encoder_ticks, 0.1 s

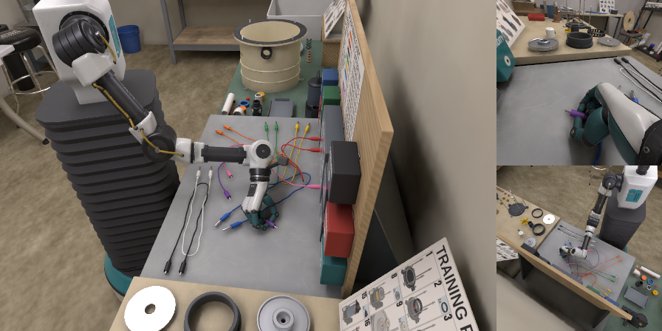R joints 22 12 58 -35 -92 151, 440 -494 787, 31 -43 -85, -80 -60 1, 4, tips 17 30 106, 19 53 107, 7 44 73, -10 40 65, -21 39 58. Torso joints 379. Base. Camera 290 -1142 1583, 12 76 -64, 98 -19 -5
2303,2189,2710,1649,1004,3765,4,17,30,106,19,53,107,7,44,73,-10,40,65,-21,39,58,379,0,0,2048

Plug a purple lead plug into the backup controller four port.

2302,2188,2705,1646,1011,3773,1,20,49,96,23,35,94,7,44,70,-10,40,62,-20,39,55,379,0,0,2048
